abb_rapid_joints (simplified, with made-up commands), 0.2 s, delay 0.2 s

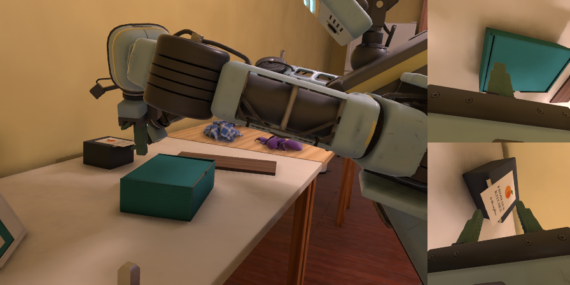R joints 136 22 -120 73 47 -55 -2, 792 -216 880, 80 -23 -55, 55 -7 83, 59. L joints 138 25 -95 80 -72 82 -119, 593 88 930, 2 -22 -98, 11 -97 22, 0. Torso joints 302. Base. Camera 198 850 1135, 28 -94 -21, -95 -30 6
T_ROB_R: MoveAbsJ [136.5,21.7,-120.5,72.7,47.3,-54.7,-2.5], v10, fine, tool0;
T_ROB_R: g_MoveTo 58.9;
T_ROB_L: MoveAbsJ [137.6,25.0,-94.7,79.7,-71.7,82.5,-119.3], v10, fine, tool0;
T_ROB_L: g_MoveTo 0.0;
Set_torso [302.1];
Set_base [0.0,0.0,0.0];

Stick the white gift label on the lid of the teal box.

T_ROB_R: MoveAbsJ [134.9,20.5,-120.2,68.9,47.5,-52.9,-3.8], v80, fine, tool0;
Set_base [-0.1,-0.1,0.0];
